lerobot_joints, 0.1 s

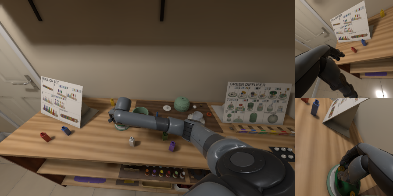R joints 40 33 -50 100 31 -69 37, 612 -34 68, -1 -2 -100, 91 41 -2, 18, tips 17 30 123, 25 65 125, 6 65 125, -13 41 60. L joints -6 57 37 135 66 -99 20, 427 428 291, 0 1 -100, -100 0 0, 96, tips 17 13 122, 29 -106 123, 6 -107 125, -18 -107 121. Torso joints 704. Base. Head -25 38. Camera 128 -36 612, 71 -34 -62, -43 -90 0
{"right_j1.pos": 40.4, "right_j2.pos": 33.0, "right_j3.pos": -49.9, "right_j4.pos": 99.5, "right_j5.pos": 30.8, "right_j6.pos": -68.5, "right_j7.pos": 37.4, "right_grip.pos": 19, "right_thumb_x.pos": 17.2, "right_thumb_y.pos": 30.0, "right_thumb_z.pos": 123.3, "right_index_x.pos": 25.1, "right_index_y.pos": 64.6, "right_index_z.pos": 124.8, "right_middle_x.pos": 5.6, "right_middle_y.pos": 64.8, "right_middle_z.pos": 124.9, "right_ring_x.pos": -13.3, "right_ring_y.pos": 41.2, "right_ring_z.pos": 60.4, "left_j1.pos": -5.9, "left_j2.pos": 56.9, "left_j3.pos": 36.9, "left_j4.pos": 134.8, "left_j5.pos": 66.5, "left_j6.pos": -99.3, "left_j7.pos": 19.7, "left_grip.pos": 100, "left_thumb_x.pos": 16.9, "left_thumb_y.pos": 12.7, "left_thumb_z.pos": 121.9, "left_index_x.pos": 29.1, "left_index_y.pos": -106.0, "left_index_z.pos": 123.5, "left_middle_x.pos": 5.6, "left_middle_y.pos": -106.9, "left_middle_z.pos": 124.6, "left_ring_x.pos": -18.0, "left_ring_y.pos": -107.0, "left_ring_z.pos": 121.0, "t1.pos": 704.5, "forward.pos": 0.0, "left.pos": 0.0, "turn_left.pos": 0.0, "pan.pos": -25.2, "tilt.pos": 38.2}

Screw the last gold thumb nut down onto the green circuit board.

{"right_j1.pos": 44.4, "right_j2.pos": 37.5, "right_j3.pos": -49.4, "right_j4.pos": 96.5, "right_j5.pos": 54.4, "right_j6.pos": -60.0, "right_j7.pos": 6.0, "right_grip.pos": 20, "right_thumb_x.pos": 17.3, "right_thumb_y.pos": 29.6, "right_thumb_z.pos": 123.3, "right_index_x.pos": 24.8, "right_index_y.pos": 63.7, "right_index_z.pos": 124.8, "right_middle_x.pos": 5.6, "right_middle_y.pos": 65.1, "right_middle_z.pos": 125.4, "right_ring_x.pos": -13.3, "right_ring_y.pos": 40.3, "right_ring_z.pos": 65.9, "left_j1.pos": -5.9, "left_j2.pos": 56.9, "left_j3.pos": 36.9, "left_j4.pos": 134.7, "left_j5.pos": 66.4, "left_j6.pos": -99.2, "left_j7.pos": 19.6, "left_grip.pos": 100, "left_thumb_x.pos": 16.9, "left_thumb_y.pos": 12.7, "left_thumb_z.pos": 121.9, "left_index_x.pos": 29.1, "left_index_y.pos": -106.0, "left_index_z.pos": 123.5, "left_middle_x.pos": 5.6, "left_middle_y.pos": -106.9, "left_middle_z.pos": 124.6, "left_ring_x.pos": -18.0, "left_ring_y.pos": -107.0, "left_ring_z.pos": 121.0, "t1.pos": 704.6, "forward.pos": 0.0, "left.pos": 0.0, "turn_left.pos": 0.0, "pan.pos": -25.1, "tilt.pos": 38.2}
